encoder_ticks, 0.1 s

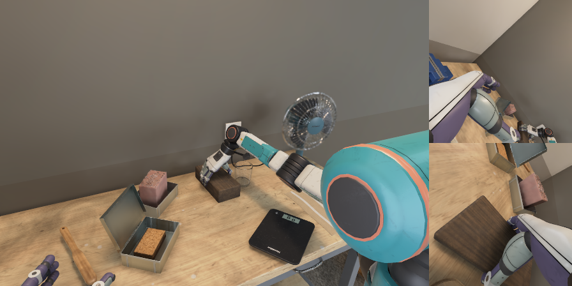R joints 60 56 -20 33 -110 80 93, 534 -652 43, 3 -29 -96, 70 69 -19, 93, tips 15 -9 121, 21 108 116, 4 108 119, -13 110 117, -28 104 97. L joints 36 19 7 115 77 -75 69, 526 112 329, -4 -100 -3, -99 3 10, 93, tips 15 10 122, 21 -103 119, 4 -105 123, -13 -106 119, -28 -101 98. Torso joints 411. Camera 232 346 703, 28 -86 -43, -95 -32 3
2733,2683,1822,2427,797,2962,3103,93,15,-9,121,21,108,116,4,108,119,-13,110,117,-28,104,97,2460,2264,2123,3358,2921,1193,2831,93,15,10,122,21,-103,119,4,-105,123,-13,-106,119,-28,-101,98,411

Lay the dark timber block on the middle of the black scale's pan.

2702,2704,1831,2499,813,2983,3143,87,17,27,122,20,90,120,4,102,120,-13,105,119,-28,104,97,2458,2265,2126,3361,2923,1193,2832,93,15,10,122,21,-103,119,4,-105,123,-13,-106,119,-28,-101,98,411
